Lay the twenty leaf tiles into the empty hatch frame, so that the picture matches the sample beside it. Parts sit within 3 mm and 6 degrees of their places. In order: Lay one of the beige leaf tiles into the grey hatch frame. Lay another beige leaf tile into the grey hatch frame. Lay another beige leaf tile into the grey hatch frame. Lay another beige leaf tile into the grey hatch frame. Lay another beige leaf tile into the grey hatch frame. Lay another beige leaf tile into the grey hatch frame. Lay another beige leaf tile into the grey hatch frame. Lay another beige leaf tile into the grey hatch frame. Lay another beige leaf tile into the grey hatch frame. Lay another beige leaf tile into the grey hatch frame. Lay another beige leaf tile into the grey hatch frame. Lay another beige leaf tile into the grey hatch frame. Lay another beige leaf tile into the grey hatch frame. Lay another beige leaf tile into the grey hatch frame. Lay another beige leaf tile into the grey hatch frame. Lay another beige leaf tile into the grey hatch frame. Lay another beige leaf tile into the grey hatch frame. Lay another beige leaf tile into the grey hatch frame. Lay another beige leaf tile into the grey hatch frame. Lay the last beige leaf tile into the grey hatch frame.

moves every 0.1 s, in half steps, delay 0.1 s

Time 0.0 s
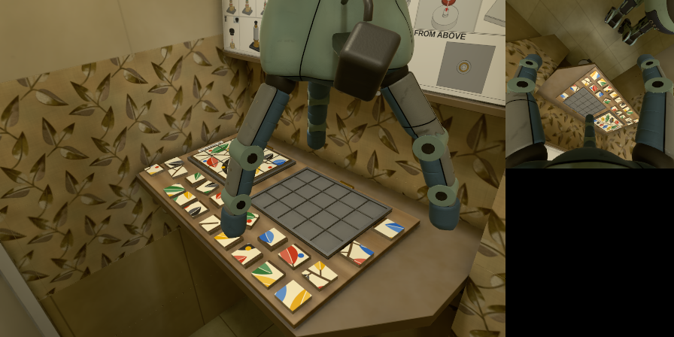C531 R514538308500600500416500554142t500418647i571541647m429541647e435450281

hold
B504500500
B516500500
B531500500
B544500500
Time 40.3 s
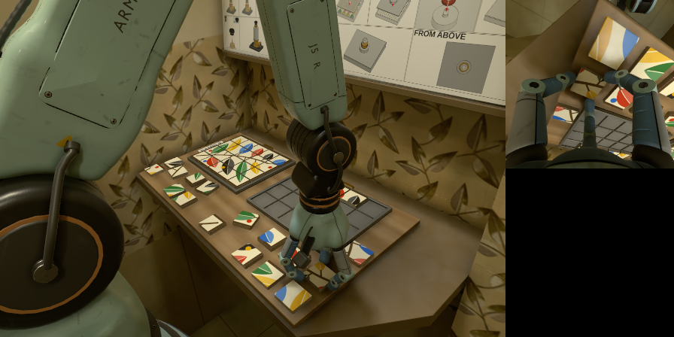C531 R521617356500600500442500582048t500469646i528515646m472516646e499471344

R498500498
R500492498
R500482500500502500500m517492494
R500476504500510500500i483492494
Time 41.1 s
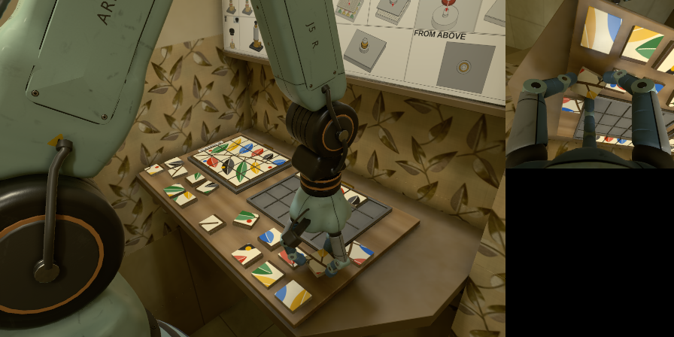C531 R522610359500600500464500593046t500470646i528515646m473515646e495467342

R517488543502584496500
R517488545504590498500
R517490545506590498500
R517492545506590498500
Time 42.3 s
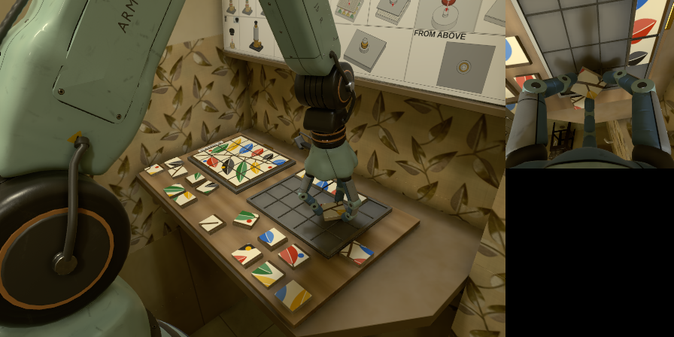C531 R533606388510600502599490492046t500470646i528515646m473515646e493471351

R517506543510588497500
R515508541512582497500
R513510535510570497500
R510510523508550499500i482494494
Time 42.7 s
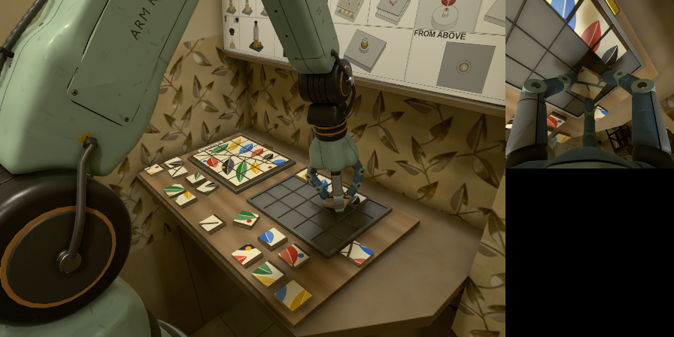C531 R537608398513599502571492430046t500470646i528515646m473515646e495477357

R507510514506528500500
R502510504502512498500
R500508502500504498500
R500506500
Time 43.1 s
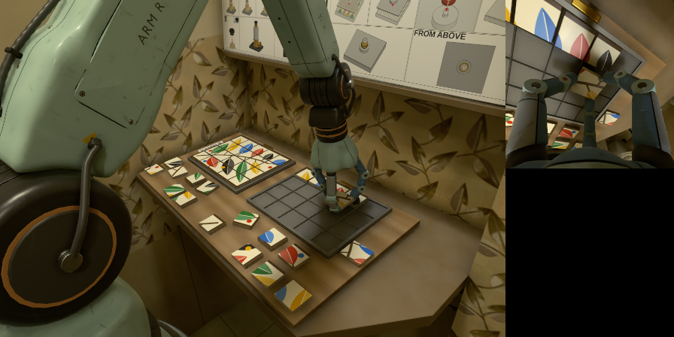C531 R538610400514599502561493421046t500470646i527516646m472515646e496478359

R500504500
hold
Rt500509497m518493494
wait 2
R500504500
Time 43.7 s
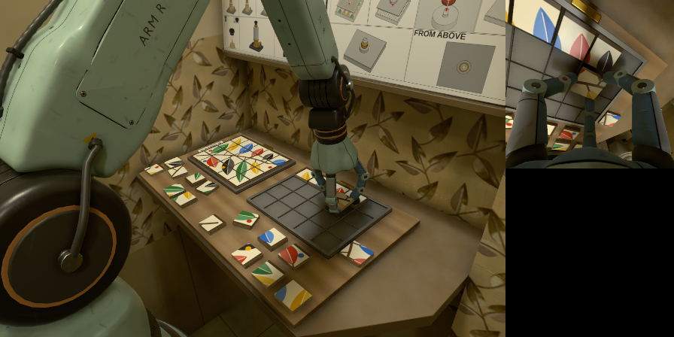C531 R538611400514599502561493421046t500470646i527516646m472515646e496479359

R502510500500500502500
R502512500
R500510500
R500506500
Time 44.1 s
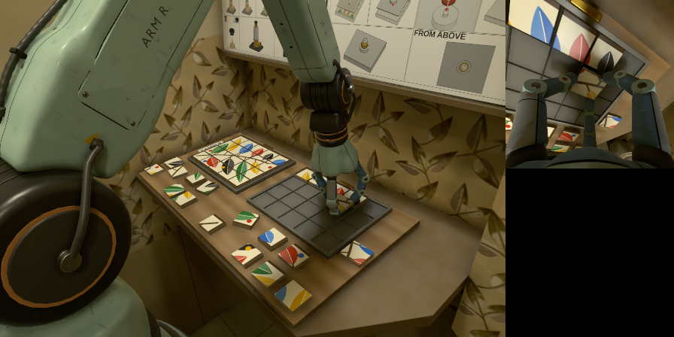C531 R538613400513599502561494421046t500470646i527516646m472516646e497480360

R500504500m519494494
hold
hold
hold
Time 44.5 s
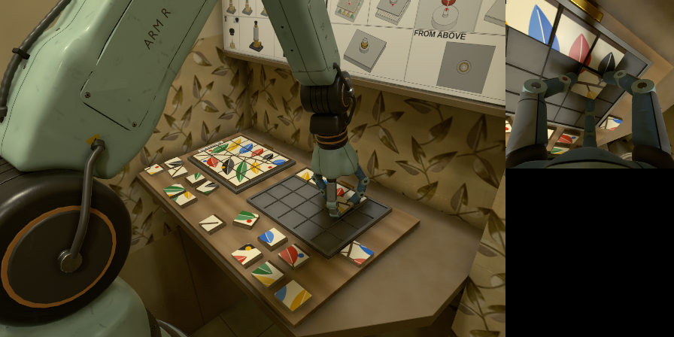C531 R538614400513599502561494421046t500471646i527516646m473516646e498481360

Rt500505498i491497497m510496497
Rt500499500i499500500m500499500
Rt500498500i502501500m498501500
Rt500496500i503502500m497502500
hold
